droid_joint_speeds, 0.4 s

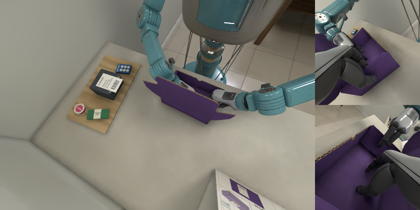R joints 49 11 -52 74 67 -72 -47, 467 7 17, -6 0 -100, 2 100 0, 29, tips 16 15 124, 15 75 125, 6 44 73. L joints 60 44 -71 91 98 -58 -60, 456 141 55, 1 -6 -100, 3 100 -6, 9, tips 16 -30 124, 16 -62 125, 7 -45 67. Torso joints 302. Base. Camera 753 84 657, -28 -26 -93, -48 87 -10

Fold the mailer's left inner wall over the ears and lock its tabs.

[0.00, 0.00, 0.00, 0.01, 0.00, 0.00, 0.01, 0.66, 0.000, 0.000, 0.000, 0.000, 0.000, 0.000, 0.000, 0.000, 0.000, 0.08, -0.07, -0.12, 0.03, -0.26, -0.04, 0.24, 1.00, 0.000, -0.005, -0.001, 0.001, 0.003, 0.000, 0.001, 0.001, -0.002, -0.001, 0.000, 0.000, 0.000]
